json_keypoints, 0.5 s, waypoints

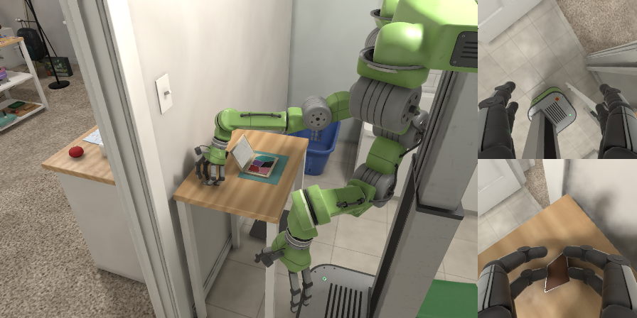R 624 51 853, 26 37 -89, 82 -58 0, 20, tips 18 -20 129, 18 16 128, -18 23 130, -18 -23 130. L 237 422 926, 20 3 -98, 79 -60 14, 126, tips 18 74 147, 18 -74 147, -18 -74 147, -18 74 147. Base. Camera 130 934 1644, 31 -76 -57, -94 -35 -3
{"right": {"points": [592.6, 6.7, 960.3, 607.2, 63.0, 853.5, 640.0, 39.9, 853.3], "thumb": [18.4, -20.5, 129.3], "index": [18.4, 15.6, 128.5], "middle": [-18.4, 22.7, 130.2], "ring": [-18.4, -22.5, 130.4]}, "left": {"points": [213.1, 418.4, 1043.6, 294.7, 378.4, 936.4, 179.4, 465.7, 915.7], "thumb": [18.4, 74.0, 146.6], "index": [18.4, -74.1, 146.5], "middle": [-18.4, -74.1, 146.5], "ring": [-18.4, 74.1, 146.5]}, "base": [0.0, 0.0, 0.000]}

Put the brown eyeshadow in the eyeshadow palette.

{"right": {"points": [591.7, 6.2, 978.0, 606.4, 62.7, 871.2, 639.4, 39.5, 871.1], "thumb": [18.4, -20.4, 128.7], "index": [18.4, 15.2, 128.5], "middle": [-18.4, 16.2, 127.9], "ring": [-18.4, -16.0, 128.1]}, "left": {"points": [213.1, 418.0, 1043.7, 294.7, 378.3, 936.5, 179.5, 465.6, 915.8]}}
